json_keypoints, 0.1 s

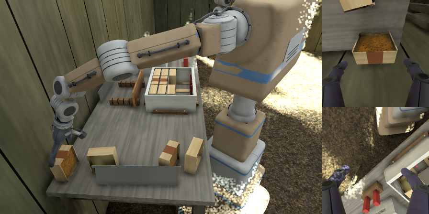R 339 -313 236, 0 0 -100, 16 99 0, 111, tips 0 -64 146, 0 64 146. L 423 693 137, 30 22 -93, -59 81 0, 121, tips 0 69 146, 0 -68 147. Base. Camera -261 826 728, 57 -58 -58, -74 -67 -4
{"right": {"points": [338.7, -312.7, 356.4, 328.1, -377.4, 236.4, 349.6, -247.7, 236.5], "thumb": [0.0, -64.1, 146.5], "index": [0.0, 64.0, 146.3]}, "left": {"points": [386.5, 667.2, 248.7, 381.3, 749.9, 137.1, 464.2, 636.4, 137.6], "thumb": [0.0, 68.9, 146.2], "index": [0.0, -68.3, 147.1]}, "base": [0.0, 0.0, 0.000]}

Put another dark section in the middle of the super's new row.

{"right": {"points": [338.8, -312.8, 356.4, 328.2, -377.1, 236.2, 349.6, -247.8, 236.6], "thumb": [0.0, -64.0, 146.5], "index": [0.0, 63.7, 146.3]}, "left": {"points": [386.9, 665.2, 248.5, 381.6, 747.9, 136.8, 464.4, 634.5, 137.3]}, "base": [0.0, 0.1, 0.000]}
